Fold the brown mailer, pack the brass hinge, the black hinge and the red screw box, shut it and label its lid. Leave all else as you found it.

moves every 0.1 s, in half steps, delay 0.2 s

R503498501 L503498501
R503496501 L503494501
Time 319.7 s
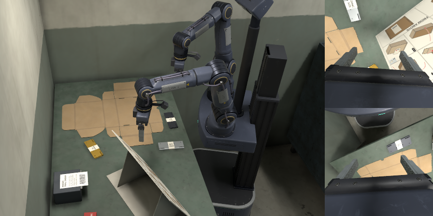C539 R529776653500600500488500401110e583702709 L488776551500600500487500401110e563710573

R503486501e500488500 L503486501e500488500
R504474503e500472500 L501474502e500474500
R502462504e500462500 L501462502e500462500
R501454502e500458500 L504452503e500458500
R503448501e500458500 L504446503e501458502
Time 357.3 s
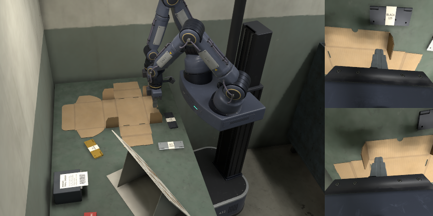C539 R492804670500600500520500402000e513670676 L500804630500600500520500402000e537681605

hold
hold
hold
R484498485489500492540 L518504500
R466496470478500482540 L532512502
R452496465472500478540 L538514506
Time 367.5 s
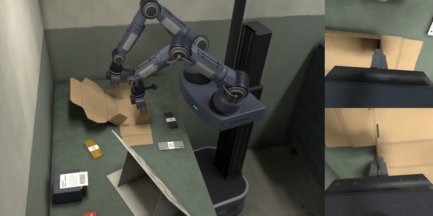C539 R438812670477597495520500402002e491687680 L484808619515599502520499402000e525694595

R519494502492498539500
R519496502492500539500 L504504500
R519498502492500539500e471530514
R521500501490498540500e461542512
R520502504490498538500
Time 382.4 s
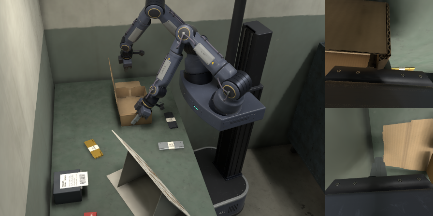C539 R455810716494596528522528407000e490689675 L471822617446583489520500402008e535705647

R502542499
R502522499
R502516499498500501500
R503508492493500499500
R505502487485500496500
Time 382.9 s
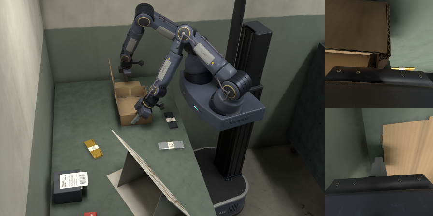C539 R454825717494596528522528407000e483698677 L471822617445583489520500402008e535705647

R506502484480500496500
R506502480480500496500
R507502481488500497500
hold
R506500484
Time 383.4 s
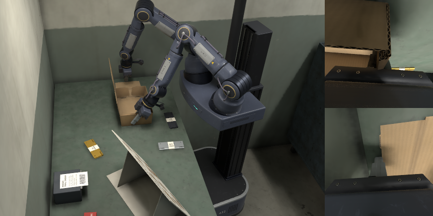C539 R455825716496599515522516404000e483695689 L471822617446583489520500402008e535705647

L501510497
hold
R506494486
R506486486495498498500
R506474486492498497500
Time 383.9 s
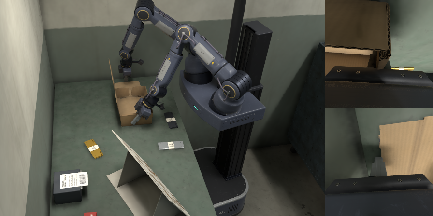C539 R454825715496599515522516404000e483695689 L471822616446583489520500402008e535705647

R507468483489498496500
R507466479485500496500
R508468476482500495500
R509470473482498495500
R509474469488498497500
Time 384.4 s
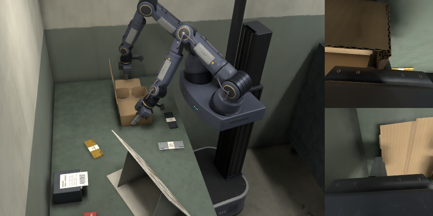C539 R455819714497600509522509403000e487690693 L471822616446583488520500402008e535705647

R511476463492498497500
R513482458
R514490451
R516498446
R516504446497500499500
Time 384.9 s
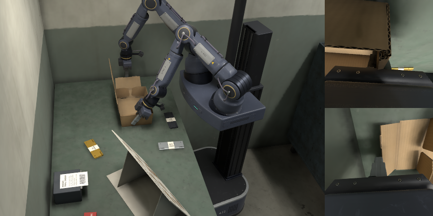C539 R456811708499600501522502403000e493684695 L471822616446583488520500402008e535705647

R514504451
R510512466
R507522483
R504534500
R500542509
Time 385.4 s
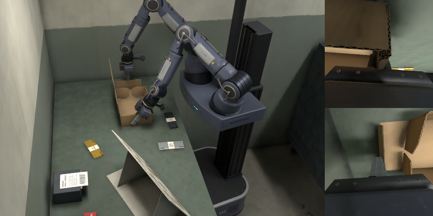C539 R459813696500600500522500403000e492684689 L471822616446583489520500402008e535705647

R498544514
R498542514
R500532509
R501522502
R504508494
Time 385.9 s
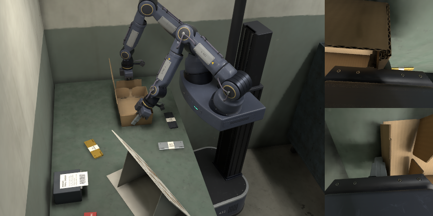C539 R458824699500600500522500403000e485692692 L471822616446583489520500402008e535705647

R505502487
R505494487
R504486489
R504476489
R505470487e516478488
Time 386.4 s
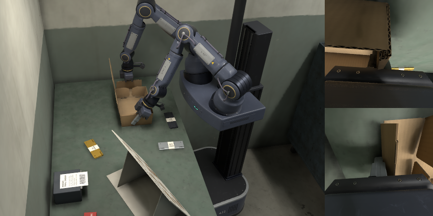C539 R459825698500600500522500402000e485692691 L471822616446583489520500402008e535705647

R506466484e520474486
R508462480497498499514e525474488
R510462475e527472487
R510464471500500500529e526474485
R511466468e523476484
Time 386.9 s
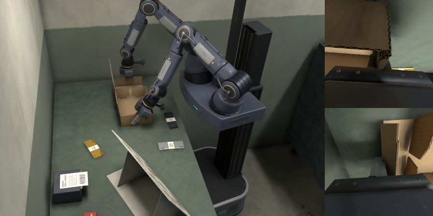C539 R459817696500600500522500402000e491686687 L471822616446583489520500402008e535705647

R512474461496498497528e521482483
R512488461
R508490474
R506486484
R505486487
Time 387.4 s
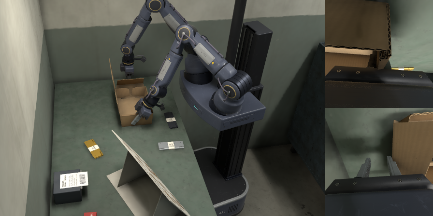C539 R461809689500600500522500402041e497681683 L471822616446583489520500402008e535705647

hold
R503494496
hold
hold
R502486495
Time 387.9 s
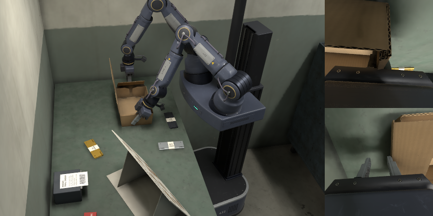C539 R461807687500600500522500403041e498680683 L471822616446583489520500402008e535705646

R504476489499500503500
R505472478498500510500
R505476469496500520500
R504486462494500529500
R502496459492500535500
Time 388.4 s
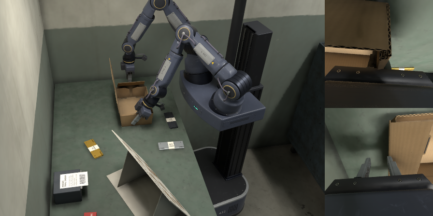C539 R462803684495600499522500402041e504675682 L471822616446583489520500402008e535705647

R501508460491498536500
R501518464492500535500
R502528472492500535500
R500534478492500535500
R497540488493500532500
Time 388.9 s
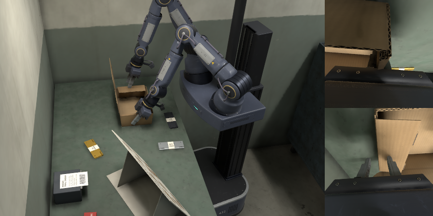C539 R462805674463593492522500403041e502676687 L471822616446583489520500402008e535705647

R497546493493500528484
R499546498
R501540502497498504500
R500530504
R500524509
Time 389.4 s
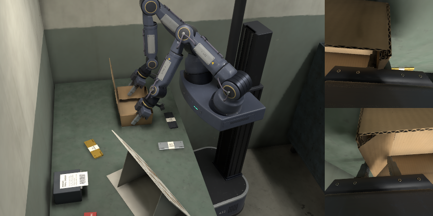C539 R461815671444582487522500403042e486691688 L471822616446583489520500402008e535705647

R503524505
R503528505501498497506
R500528504
R500532504
R500530504
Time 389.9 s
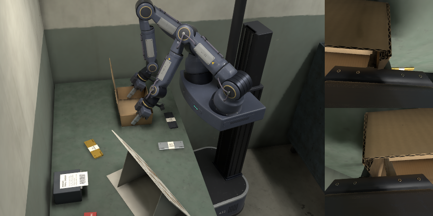C539 R461820673444582487522500403026e483695688 L471822616445583489520500402009e534705647

R498524505499500503486
R495508509498500505500
R494498512497498508467
R494498512
hold
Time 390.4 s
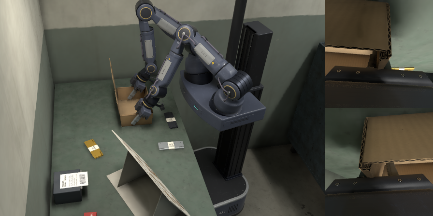C539 R461821673446584488522501402028e483695688 L471822616445583489520500402009e535705647

hold
R499504494498496505500
R498506496
R498508496498496505507
R498514496
R498520496498496505511
R498522496
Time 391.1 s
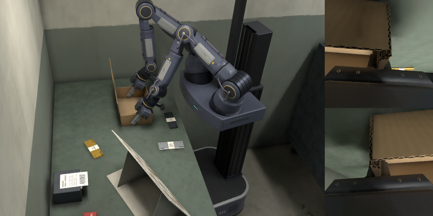C539 R461821675446583489521500402008e483695689 L471822616445583489520500402008e535705647

hold
R497518499
R496518500500498509480
hold
hold
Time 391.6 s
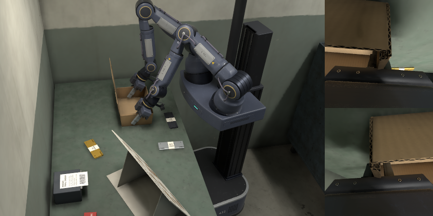C539 R461822675447584487522499402019e483695690 L471822616445583489520500402009e535706647

hold
hold
hold
hold
hold
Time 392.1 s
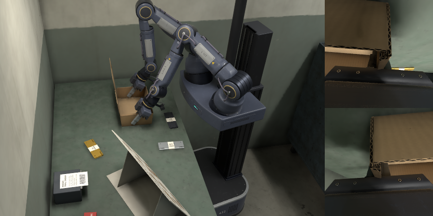C539 R461822675446584489521500402009e483695689 L471822616445583489520500402009e535706647

R498516496497498508517 L498512501500498504517
hold
hold
hold
R496516497 L499512498
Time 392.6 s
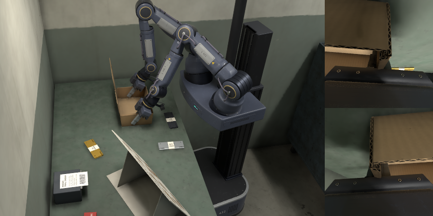C539 R461822675446584489521500402009e483695689 L471821616445583489520500402008e535705647

R497516499499498507500 L499512498
R501508502 L504506500
R509494505 L515496504
R519466507 L523474507497500504500
R523428507 L523444507
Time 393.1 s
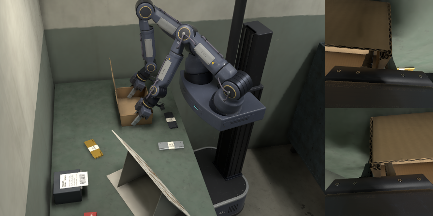C539 R461821675447584487522499403026e483695690 L471821617445583490520501402026e536705647

R520418504504498498500 L519428502
R516436501507492483500 L517424498
R515454499509490473500 L517426498
R517460498511490468500 L516426501
R522462494511490468500 L513444498
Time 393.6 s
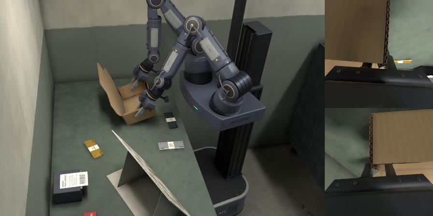C539 R466806676453587488526501403026e503675693 L476805618444582489520501402026e547688643

R522462491509490469500 L508472498
R526464490509490469500
R531468490511490468500
R536474487512490470500
R543478484511490472500
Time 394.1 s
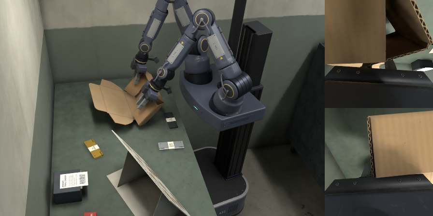C539 R472796675482598493535500407026e518667681 L478796618444582489520500402026e552682639

R538486486508492480500 L502500499
R519494493
R505500497501500497500
R502500499
hold
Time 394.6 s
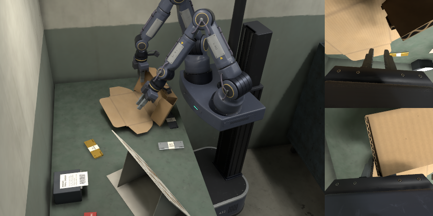C539 R479792672499600500541500409026e521667676 L478796618444582489520500402026e552682639

L503478492
L506440480
L510426460507500501529
L514446442520500504500
L514470433529500506500
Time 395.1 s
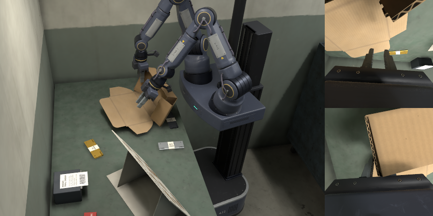C539 R479792672500600500541500409026e521667676 L479787616444582489520501402026e556673628

L514486431534500506500e499478341
L514494431535500508500
L515502435535500508500e508510345
L513510436535500508500e507524359
L510524438535502508500e495536383
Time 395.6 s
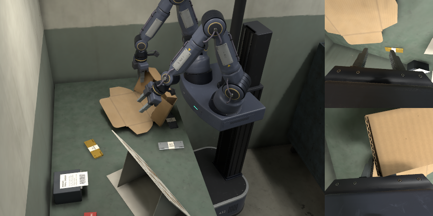C539 R479792672500600500541500409026e521667676 L481781599440579510519526405055e557668594

R503500501500500500490 L509538440537502507500e480550394
R503500501500500500490 L509552449538500506500
R503500501500500500490 L507550463532500507500
R503500501498500501490 L504532480520500504500
R503498501498500501490
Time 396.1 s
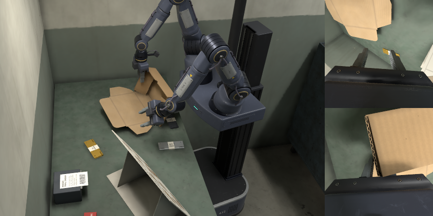C539 R479792672500600500541500409021e521667676 L484791582434565538515560422055e552682560

R503498501500500500490
R501498502500500500490 L503498501
R500500500500500500490
R500500500500500500490
R503498501500500500491
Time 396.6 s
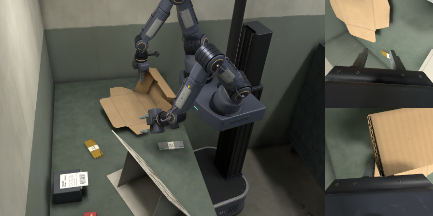C539 R479792672500600500541500409018e521667676 L484793581434563541515565425055e551683558

R503498501
hold
hold
hold
R502498504
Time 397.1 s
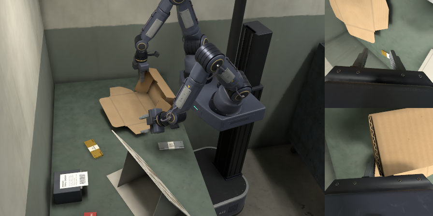C539 R479792672500600500541500409017e521667676 L484793581434563541515565425055e551683558

hold
R501498502497500499500
hold
hold
hold
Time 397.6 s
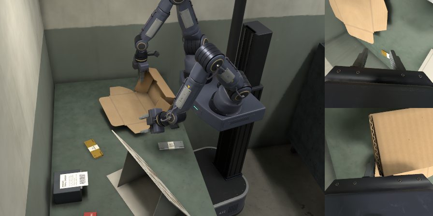C539 R479792672500600500541500409017e521667677 L484793581434563541515565425055e551683558

hold
hold
R498490501496500506500
R494482501493502512500
R489478501489502519500
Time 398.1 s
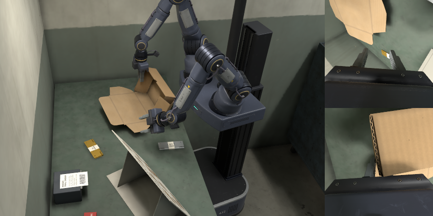C539 R479792672500600500541500409016e521667677 L484793581434563541515565425055e551683558

R485480501487502524500
R484484499486504527500
R484488499486504527500
R483492497486504527500
R483496497486504527500
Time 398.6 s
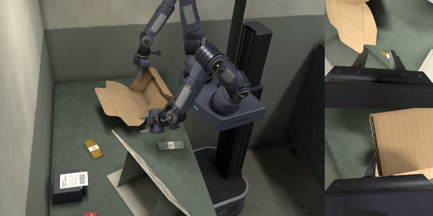C539 R475787672479597489539498408015e527663689 L484793581434563541515565425055e551683558

R484498499488504526490
R483500502488502526500
R484504499486502527500
R482508500487504528493
R484510499487504528493
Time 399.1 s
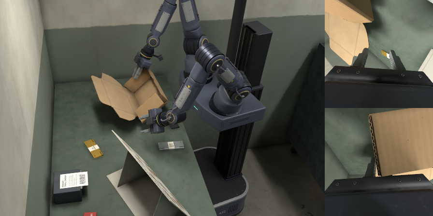C539 R470787671455587480537497407013e522665702 L484793581434563541515565425055e551683558

R485514496486502527494
R485516496485502525500
R483518497484504528500
R483520497486504527500e409564473
R483522497487504528500e404580471
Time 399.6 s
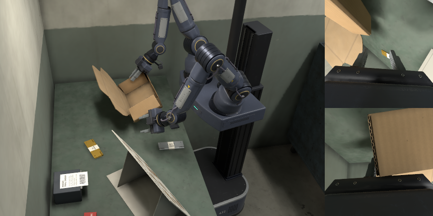C539 R465791671434570472535495406012e504675703 L484793581434563541515565425055e551683558

R483524497487504528500
R482528500487504528500
R482534500487502528500
R484536499486502527500
R488532499488502521500
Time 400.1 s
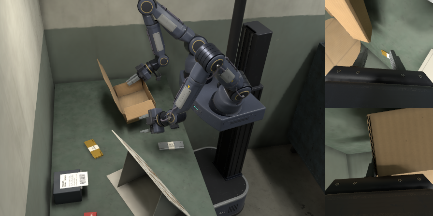C539 R459799670418547467533492406010e479702697 L484793581434563541515565425055e551683558

R493522499494502514495
R498514501
R502508499
R503508501498500501500
R503508501
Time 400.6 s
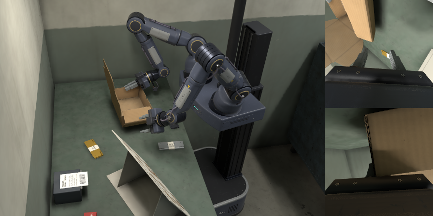C539 R457806670412533466533491406009e472718697 L484793581434563541515565425055e551683558

hold
hold
hold
hold
R500500500503506501500
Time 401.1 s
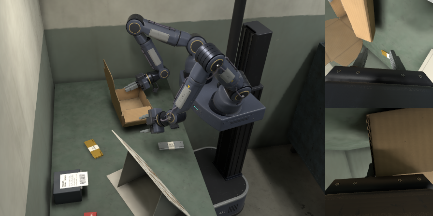C539 R457807670412533466533491406008e471720697 L484793581434563541515565425055e551683558

R498500501504510500500 L499500503
R500500500506512499500 L489508514504500500500
R501498502507512501500 L475514527508500503500
R498500501505510502500 L469518533511500504500
R498500501505510502500 L469518533510500502500
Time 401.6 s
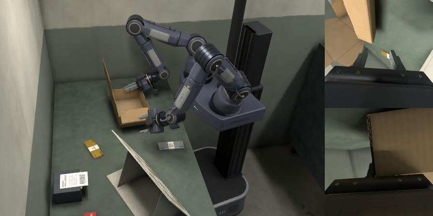C539 R457808670410534474526495403008e471721694 L482794583434562542515566427055e548686558

R501502502 L467518534510500502500
R503504501500502500500 L469518533512498503500
L469518533512498503500
L472518529510500502500
L483510519505500502500
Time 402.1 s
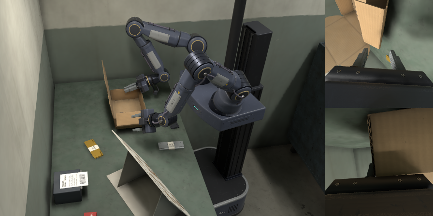C539 R456809670408534481520499402008e470722693 L473800592432555548513574434055e539695558

hold
hold
hold
hold
hold
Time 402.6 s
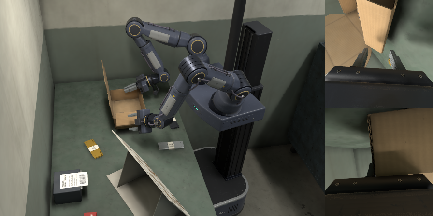C539 R456809670408534481520498402008e471722693 L469802595431553550513576437055e536698558

L500512513503500501500
L496526529
L494530534505500502500
L497526535503500501500
L497510530488500497500
L495494531473500495500
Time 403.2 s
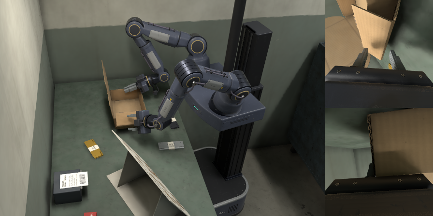C539 R456809670408535481520498402008e471722693 L468808601431551551512578439055e532703559

L496490529463500493500e489450587
L497492526463500493500e491452602
L497494526463500493500e494458607
L498498523465500492500
L498498519468500493500
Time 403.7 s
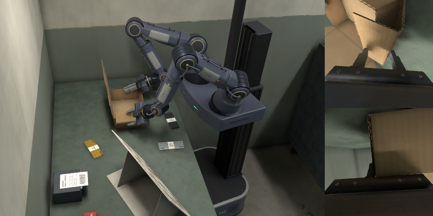C539 R456809670408535481520499402008e470722693 L466807609435568533516555418055e528693582

L500500513473498495500
L500502513476498496500
L499502512475500494493
L499502512475500494500
L500502509476500496500
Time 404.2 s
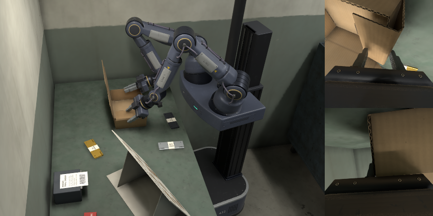C539 R456809670408535481520499402008e470722693 L466808613439578513519531407055e530689608

L501504511474500497500
L500504509473500495494
L502510504475500494500
L504516498476500496500
L504520494486500498500
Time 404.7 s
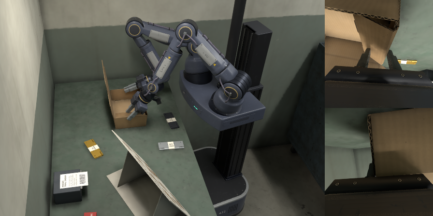C539 R456809670408535481520499402008e470722693 L465809615443582494520507402042e534692631

L503524492496500500484
L502530490
L502536499
L502534499500500500497
L503528496
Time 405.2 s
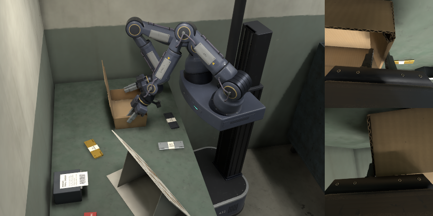C539 R456809670408535481520499402008e470722693 L466816613443582488520500402027e532700638

L505522496
L504522494502502499509
L504522494
L504524494500500500500
L503524492
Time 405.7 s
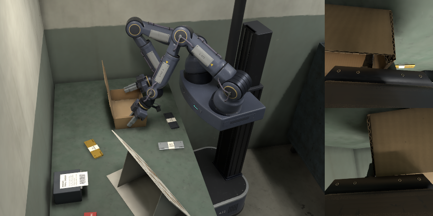C539 R456809670408535481520499402008e470722693 L466821613444582489520500402028e530703638

L503524492
hold
hold
hold
hold
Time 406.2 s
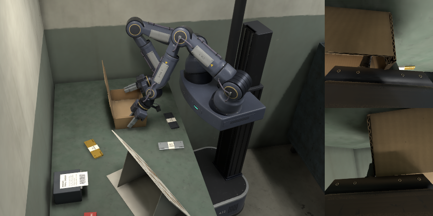C539 R456809670408535481520499402008e470722693 L466821613446583489520500402033e529703636

hold
hold
hold
hold
hold
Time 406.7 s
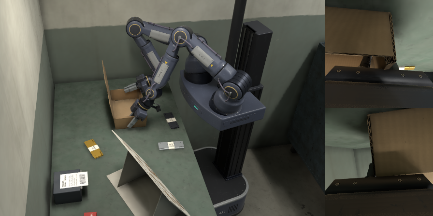C539 R456809670408535481520499402008e470722693 L466822613446583489520500402033e529703636

L500514491499500507492
L500506491499500507476
L501502488
L502498486
hold
hold
